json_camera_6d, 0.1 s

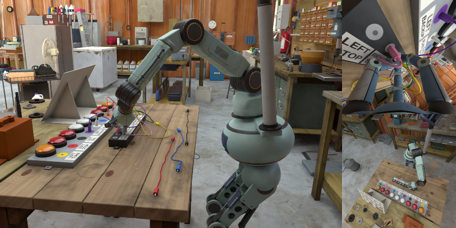R -222 61 1293, -24 54 80, -30 -83 47, 0, tips 0 -1 140, 9 5 144, -11 2 145. Base. Camera 464, 1 -96 -27
{"arm": {"position": [-0.222, 0.061, 1.293], "rotation": [-0.921, 0.129, -0.368, -0.304, -0.829, 0.469], "gripper": 0.000, "thumb": [0.000, -0.001, 0.140], "index": [0.009, 0.005, 0.144], "middle": [-0.011, 0.002, 0.145]}, "base": [0.000, 0.000, 0.000]}

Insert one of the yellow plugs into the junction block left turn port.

{"arm": {"position": [-0.223, 0.067, 1.296], "rotation": [-0.920, 0.131, -0.369, -0.307, -0.826, 0.473], "gripper": 0.028, "thumb": [0.000, 0.012, 0.129], "index": [-0.023, -0.013, 0.116], "middle": [0.023, -0.013, 0.116]}, "base": [0.000, 0.000, 0.000]}
